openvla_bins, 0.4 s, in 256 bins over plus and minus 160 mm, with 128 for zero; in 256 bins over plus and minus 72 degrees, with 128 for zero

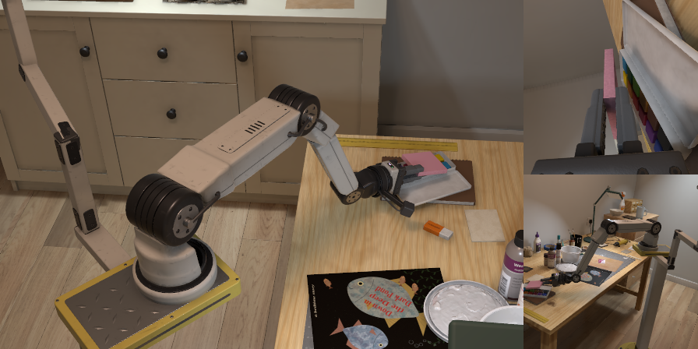R 344 -4 1783, 87 -17 47, -13 83 55, 9. Camera 1209, -5 -77 -63

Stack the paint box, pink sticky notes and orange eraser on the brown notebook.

129 131 131 128 128 128 0
